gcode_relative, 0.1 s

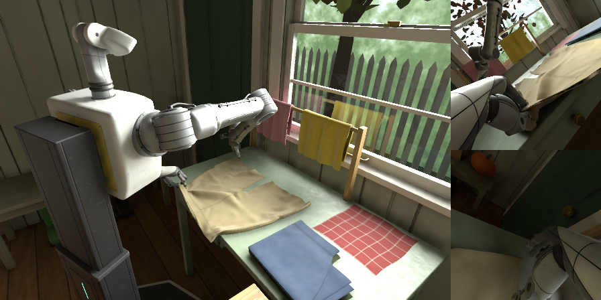R 753 -37 877, 9 -11 -99, 76 65 -1, 79, tips 11 4 134, 25 98 136, 7 99 135, -11 99 131. L 372 46 838, 30 -27 -92, -67 63 -40, 0, tips 20 -55 129, 23 -68 137, 5 -60 134, -11 -57 132. Base. Camera -407 -726 1598, 74 49 -46, 54 -84 -2

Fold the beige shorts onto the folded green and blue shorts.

T1 G91 G1 X3.4 Y3.3 Z-8.1
T2 G91 G1 X0.0 Y0.3 Z0.0
